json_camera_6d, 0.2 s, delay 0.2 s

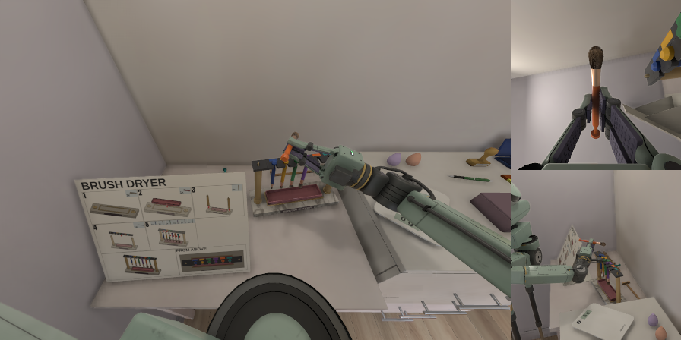R 91 -56 412, -90 -42 13, -27 75 61, 10. Base. Camera 563, 0 -71 -71
{"arm": {"position": [0.091, -0.056, 0.412], "rotation": [0.354, -0.514, 0.782, -0.265, 0.746, 0.610], "gripper": 0.010}, "base": [0.000, 0.000, 0.000]}

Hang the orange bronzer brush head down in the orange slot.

{"arm": {"position": [0.149, -0.028, 0.402], "rotation": [0.258, 0.054, 0.965, -0.699, 0.699, 0.148], "gripper": 0.006}, "base": [0.000, 0.000, 0.000]}
